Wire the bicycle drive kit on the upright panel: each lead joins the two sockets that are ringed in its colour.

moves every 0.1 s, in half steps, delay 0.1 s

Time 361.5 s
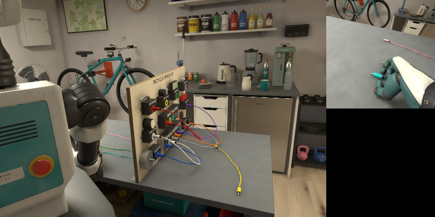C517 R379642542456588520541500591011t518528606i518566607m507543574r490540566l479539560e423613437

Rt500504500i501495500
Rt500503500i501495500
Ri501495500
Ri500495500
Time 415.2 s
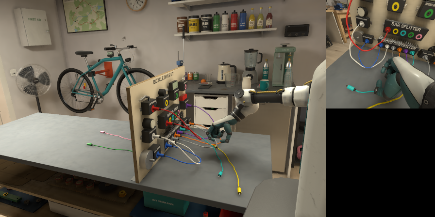C517 R555617486476589461412497547012t518528607i518566608m506543574r490540566l479539560e628552431

R509528445495494499500
R508522455
R506516464497496499500
R505512469
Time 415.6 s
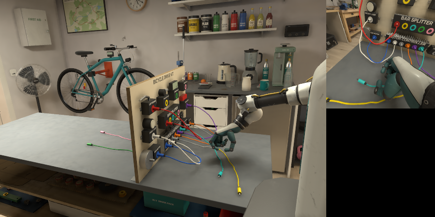C517 R557624477478588457410499544012t518528607i518566608m506543574r490540566l479539560e632546430

R502504480
hold
hold
hold
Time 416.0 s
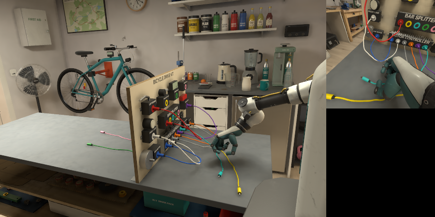C517 R558625474479588457410500543012t518528607i518566608m506543574r490540566l479539560e632544431

R501496497
R500500496
R493516481499504498500
R485534463499508498500
R480548447499512498500
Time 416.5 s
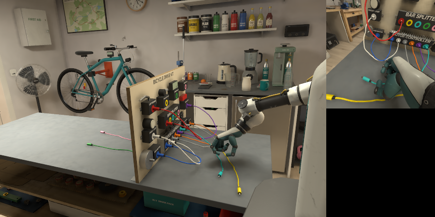C517 R557627472479587456410500544012t518528607i518566608m506543574r490540566l479539560e633545430

R478550443500512500500
R482544457501508502500
R488536477
R496528493
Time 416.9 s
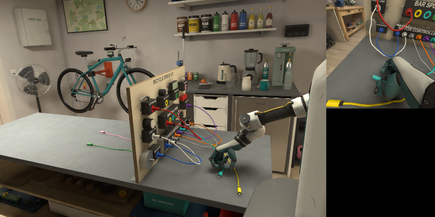C517 R553637463476587458413500550012t518528607i518566608m506543574r490540566l479538560e635551426

R499522498
R499516498502502499500
R499510498
R499504498
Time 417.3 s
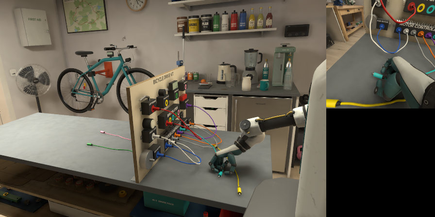C517 R553642463475587458414500550012t518528607i518566608m506543574r490540566l479539560e635560423

hold
hold
Rt499505500i500495500
hold
Ri500495500
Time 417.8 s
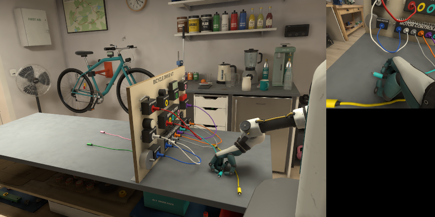C517 R553642463476588458414500550011t518529607i518565608m506543574r490540566l479538560e635561422

Rt500502500i501495500
Ri501495500
Rt500502500i501495500
Rt500503500i499500500
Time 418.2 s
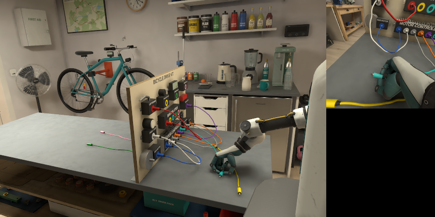C517 R553642463476588459414500550003t518533606i519559608m506543574r490540566l479538560e635561422

Rt500501499i500498499l500501499
Rt500504498i501495498m500500498r500500498l501501498
Rt500504497i501493497m500500497r500500497l501500497
Rt500503499i501496498m500500497l501500497
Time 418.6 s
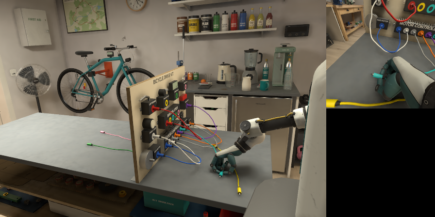C517 R553642463476588459414500550001t518534606i519558608m506543574r490540566l479539559e635561422

Rt500502499m500500497r500500497
Rm500500497r500500497l500500497
Rm500500497
Rr500501498l500501498
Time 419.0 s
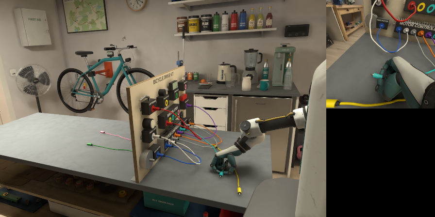C517 R553642463476588459414500550001t518534606i519557608m506543569r490540562l479539556e635561422

hold
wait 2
R497498499
hold
hold
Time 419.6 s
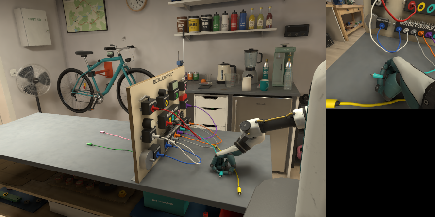C517 R553642463476588458414500550001t518534606i519557608m507543568r490541560l479540554e635561422

R497498499
hold
hold
R499490498t500504498i500495498m500501498r500501499l500500499
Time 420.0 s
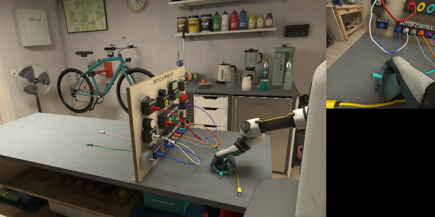C517 R553642463475588458414500550001t518534606i519557608m507543568r490541560l479540554e635562422

R499480498r500501498l500501498
R498468497t500505498m500500497r500501498
R497460499m500500497r500501498l500501498
R502454520496504498500m500501498r500501498
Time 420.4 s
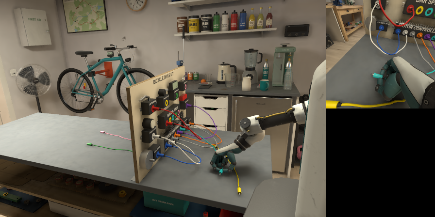C517 R553639463476588459414500551001t518534606i518557608m507544565r490542558l478541552e636557424

R510448548494512494500
R512446574490524492500
R507446586488532491500
R498450585488538491500
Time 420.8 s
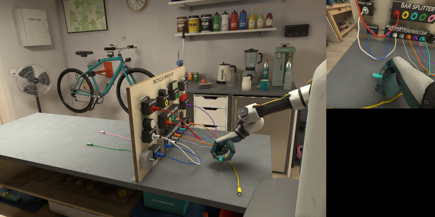C517 R555629473474587457420506559002t518534606i518557608m507545563r490543557l478542551e634545429

R492450580490540492500
R486450569493540492500i501494497m500500499
R481450562493540492500
R476450557494542494500
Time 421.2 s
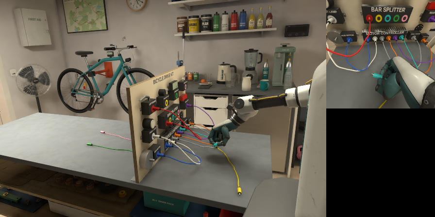C517 R553620489468585459439514578002t518534606i518557608m507545563r490543557l478542551e631549430

R475452552496542493500
R476454545497542495500t501506497i502493496
R477454539499542494500t501508497i502492496
R477454535500542496500t501506497i501493497
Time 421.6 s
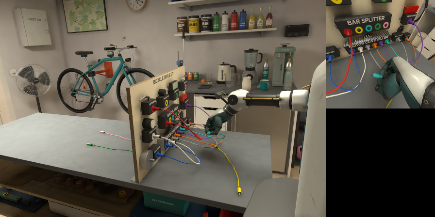C517 R548611500461585466463519591001t518534606i519556608m507545563r490543557l478542551e627555430

R477454532500542496500i500495497r500501499
R479458527501542497500t500505498
R478458522502542496500i501495497
R478460518503540498500
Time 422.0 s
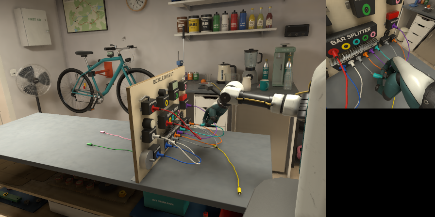C517 R544603507455587478491520598001t518534606i519556608m507545563r490543556l478542551e621562430

R477460516503540498500t501506497i501494497
R478464513503542498500t501505498i501495498
R477466512504542500500i501494497
R473472509504542500500t500506497i501493496
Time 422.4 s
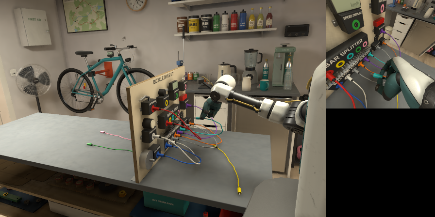C517 R539596511452587493519518596001t518534606i519557608m507545562r490543556l478542551e611570430

R467478511504540500500t500505498i501494497
R454494516504536500500t500506497i501493496
R441510522504528500500t501508497
R436524522t501509496i502491495
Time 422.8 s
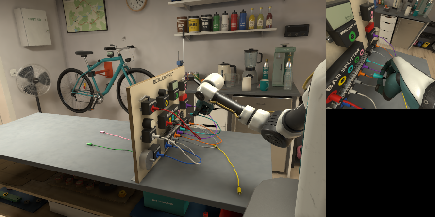C517 R532593515452587508543516589001t518534606i518556608m507545562r490543556l478542551e592578428

R442526521t501510495
R456520517t501508496
R468510512t501509495
R481502504t501508496
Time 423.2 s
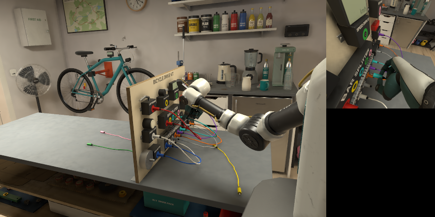C517 R521598519452587510547515587001t518535606i519556608m507545562r490543556l478542551e574578426

Rt501505497i501495497
Rt500504498i500495498
hold
hold
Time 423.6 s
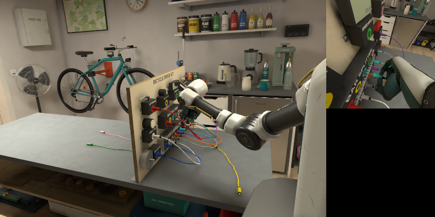C517 R519599520452587511547515587001t518534606i519556608m507545562r490543556l478542551e570578425

Ri501495497
hold
R505494497
hold
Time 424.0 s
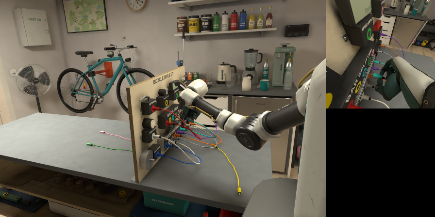C517 R519599520452587511547515587001t518534606i518557608m507545562r490543556l478542551e570578425

hold
hold
R488496500500504500500
R476496503499508498500
R472496503499508498500
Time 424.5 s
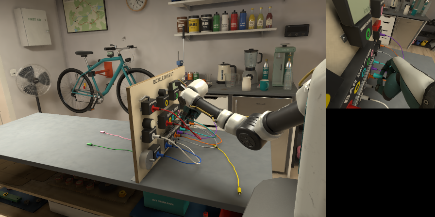C517 R520599520452587511548515587001t518534606i518557608m507545562r490543556l478542551e570577426

R479496503
R488496503
R490496503
R489496502
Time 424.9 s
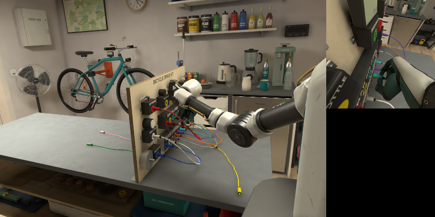C517 R515599522454588512551515585001t518534606i518557608m507545562r490543556l478542551e563575425

R489496502
hold
Rt501505498i501493497
Rt502507497i502492496
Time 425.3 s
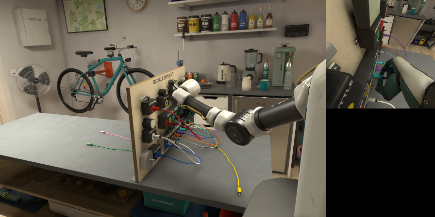C517 R514599523454588512551515585001t517535606i518557608m507545562r490543556l478542551e561573426

Ri502491495
Rt502509496
R492494498t503515492i503485491m500500501r499499501
R484494500t504522486i504479485
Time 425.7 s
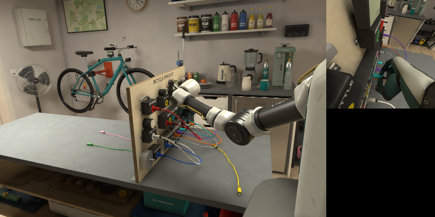C517 R514599523454588512551515585001t517535606i519556608m507545562r490543556l478542551e561573426

R478492502t504523485i505479484
R473492502t505524485i505478484r500501499
R475490501
Rm500500499
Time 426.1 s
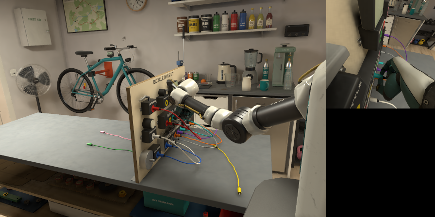C517 R512599523454588512551515585000t516536605i519556608m507545563r490543557l478542551e558571426

R486492499
R493492500
R495494499
R495494499
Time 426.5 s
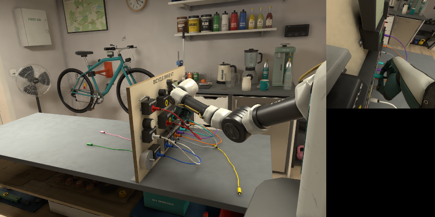C517 R512599523454588512551515585000t515536606i518556608m507545562r490543556l478542551e558571426

hold
hold
R498494497t504512494i503487493
R501494495t499500500i500499500
